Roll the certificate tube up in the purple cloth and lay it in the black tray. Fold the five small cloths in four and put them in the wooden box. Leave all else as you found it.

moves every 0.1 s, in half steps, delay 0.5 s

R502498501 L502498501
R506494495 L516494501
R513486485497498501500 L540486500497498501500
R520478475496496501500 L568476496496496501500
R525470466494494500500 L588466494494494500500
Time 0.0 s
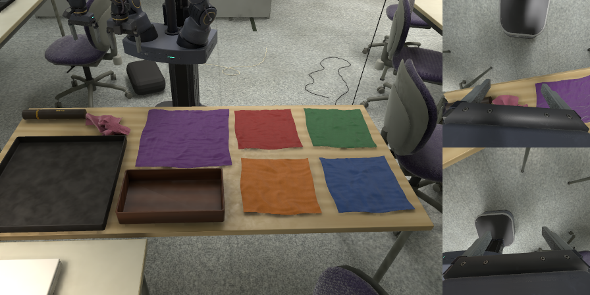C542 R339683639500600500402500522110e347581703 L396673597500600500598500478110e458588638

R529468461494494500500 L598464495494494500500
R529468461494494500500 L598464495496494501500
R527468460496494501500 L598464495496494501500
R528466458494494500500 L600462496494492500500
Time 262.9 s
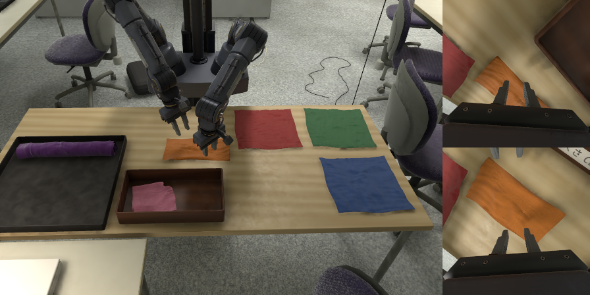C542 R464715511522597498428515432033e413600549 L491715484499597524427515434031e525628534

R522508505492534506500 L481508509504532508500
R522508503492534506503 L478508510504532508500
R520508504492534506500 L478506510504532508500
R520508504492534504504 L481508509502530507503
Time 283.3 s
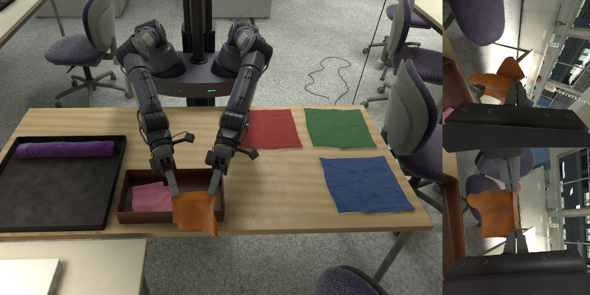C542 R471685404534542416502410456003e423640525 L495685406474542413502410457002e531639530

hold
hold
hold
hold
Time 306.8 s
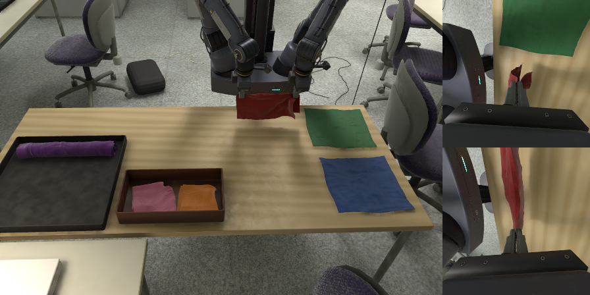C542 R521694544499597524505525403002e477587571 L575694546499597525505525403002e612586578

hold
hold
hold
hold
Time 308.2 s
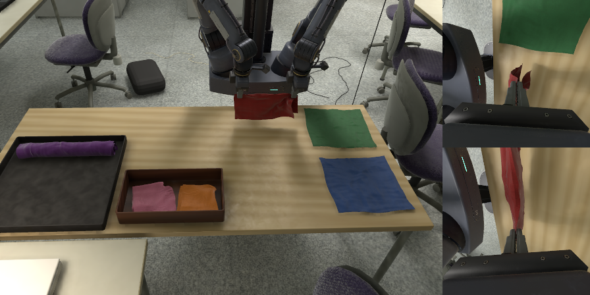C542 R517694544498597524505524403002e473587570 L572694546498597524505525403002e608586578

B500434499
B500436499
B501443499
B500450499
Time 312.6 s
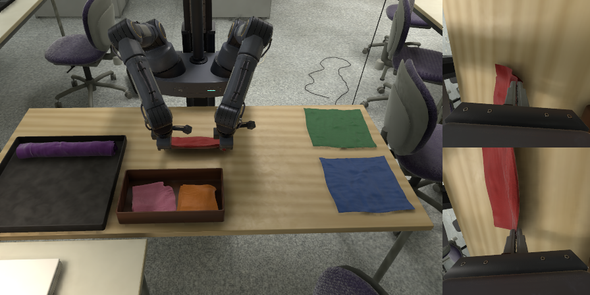C542 R450722496499591542504542410002e419627529 L505722498498591542504542410002e530625535

hold
hold
hold
R501498503500500500516 L499498502500500500516
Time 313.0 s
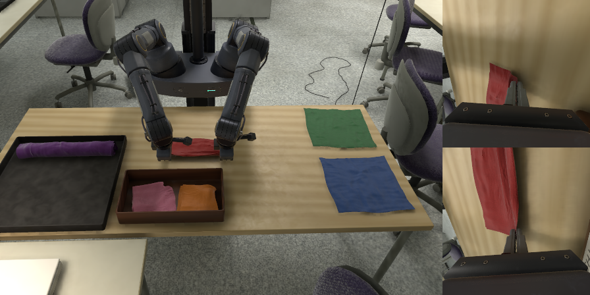C542 R451727490498589545504545411002e422637526 L505727492498589545504545411002e527635531

R501496503 L499496502
hold
R500494500 L500496500
R499494496 L501492496
R500490492 L500488492
R500482485 L500482485
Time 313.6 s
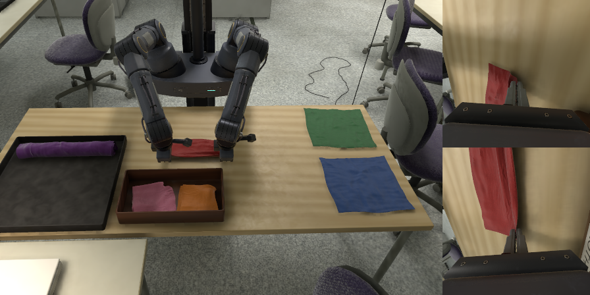C542 R451728490498589545504545411002e422637526 L505728492498589545504545411002e527636531

R502476482 L499478483
R500482487 L500482487
hold
hold
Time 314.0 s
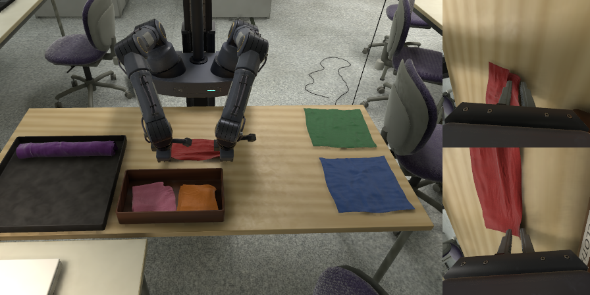C542 R451727489498589545504545411018e423638526 L505727491498589545504545411018e527636530

hold
R501486509494506498503 L499486497496506501503
R503472518489514496505 L498472493489512503505
R506464527485524495500 L492464493486520506500
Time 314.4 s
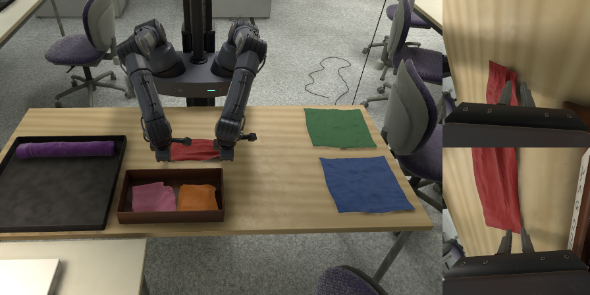C542 R451723486498589545504545411018e424639525 L505723488498589545504545411018e526637530

R510470535485528495507 L488470492485526508500
R513478540484532497500 L484478491486530510500
R516486543486534498500 L483488495491530510504
R518492543489534496500 L483492495491530510500
R518492541489534496504 L482494497491532510500
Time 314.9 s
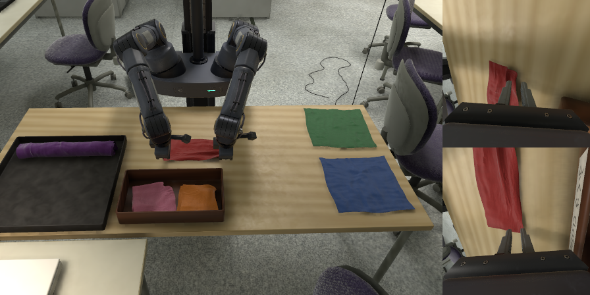C542 R451721487501591541500541409018e421633527 L505721487499591542500542409023e526634531

R516492541489534496500 L480492496491532510500
R516492541489534496500 L480492496493530510504
R517494539490534497500 L480494496493530510500
R518496535490534499503 L480498498494532511500
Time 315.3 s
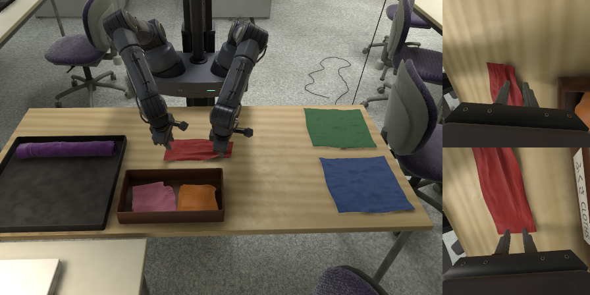C542 R454716495511595530480531407025e414618534 L502716485500594533478533408027e526628533

R520498529489534501500 L479500502497532510500
R524500524489534501500 L477502505497532510503
R524500522489534503500 L475500505496532511500
R524502522489534503503 L475500505498532512500
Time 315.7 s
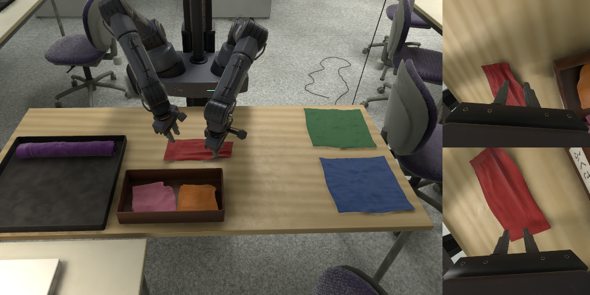C542 R457715503520596517458524413029e411608542 L498715484501596527456525414031e526626534

R524502522489534503500 L475502505499532510500
R523502522491534503500 L475502505499532510500
R523502522491534503500 L477502505499532510500
R524502518491534503500 L479504506499532510504
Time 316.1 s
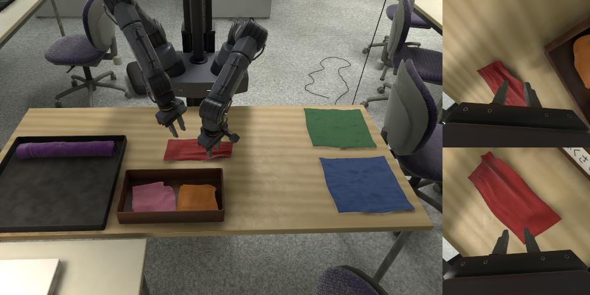C542 R461715509523597505437518424032e414600548 L494715484500597525435518426034e525626534

R523506514491534503500 L479506508501532509500
R521508507491534503503 L478508510504532508500
R520508504492536504500 L479508508504532508500
R522508505492536506504 L478508510504534508500
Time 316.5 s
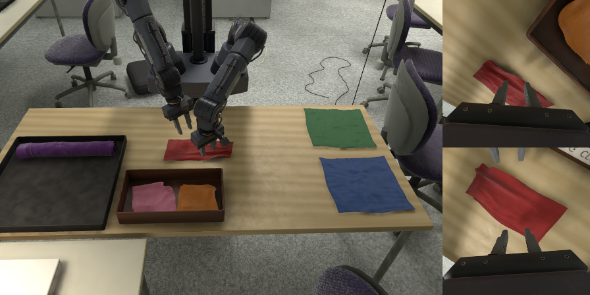C542 R466716513521598493422512439035e424595553 L489716484498597524420513441034e525628533

R522508505492536506500 L481506509503532509500
R520508504492534506500 L482508511504532508500
R514506502494526505500 L485506508503524505500
R510502503495516503500 L488504505501516504503
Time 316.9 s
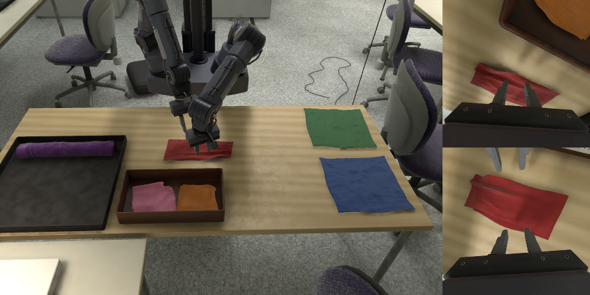C542 R471717516515597481408506462035e439592560 L484717485497597526407507464037e523630532

R506500502497508501500 L495500503499508502500
R501500503500504500500
R499500502500502500500 L499498502500502500500
L499500502500500500503
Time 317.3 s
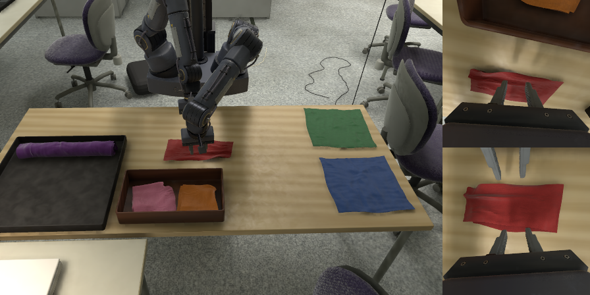C542 R475719517506596474401502484039e458594568 L480719487498596529401502485038e521634531

hold
hold
hold
hold
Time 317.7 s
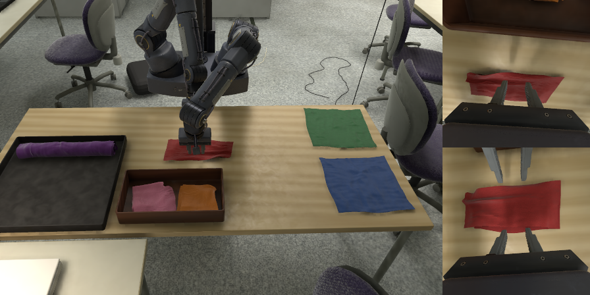C542 R477720517501596471400500495039e463595571 L478720487499596530400500495038e520635531

hold
R512520495500510500500 L502518513500510500500
R522538490500518500500 L504536522500520500500
R519542493500514500500 L503540518500516500500
R507532498 L502530507
R499522502 L499522502
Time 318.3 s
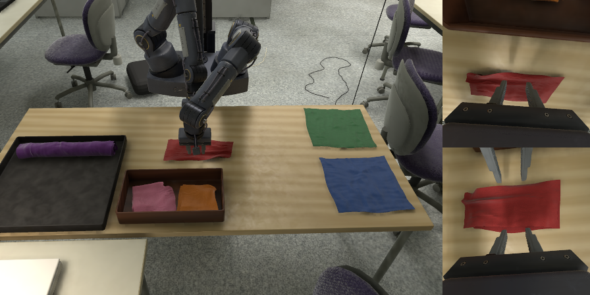C542 R477720517501596471400500496039e464596571 L478720487499596530400500495041e520635531

R499516502 L499516502
R499510502 L499512502
R499506502 L499508502500500500497
L499504502500500500509
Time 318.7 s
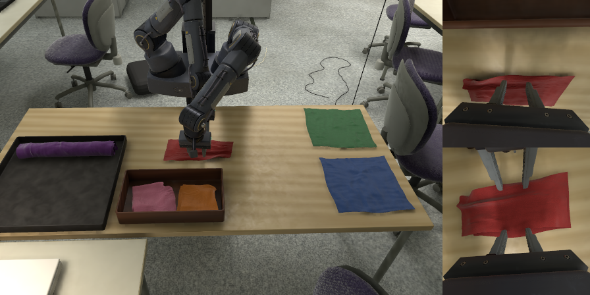C542 R480726515498596471400499504039e470601570 L479726490501595530400500505041e520637530

hold
R499504502500500500491 L499502502500500500492
hold
hold
